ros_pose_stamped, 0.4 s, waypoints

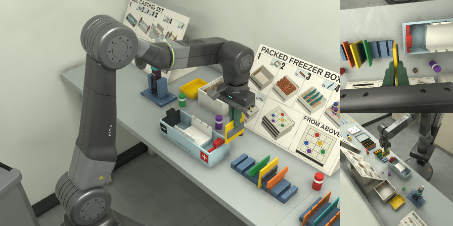R 490 -253 171, 1 -1 -100, 31 95 -1, 5. Camera -369 -595 906, 66 45 -60, 52 -85 -6
pose: {position: {x: 0.4896, y: -0.2525, z: 0.1711}, orientation: {x: 0.155, y: 0.988, z: -0.006, w: 0.007}}
gripper: {position: 0.0049}

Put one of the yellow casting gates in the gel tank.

pose: {position: {x: 0.5104, y: -0.1075, z: 0.1971}, orientation: {x: 0.156, y: 0.988, z: -0.006, w: 0.020}}
gripper: {position: 0.0004}
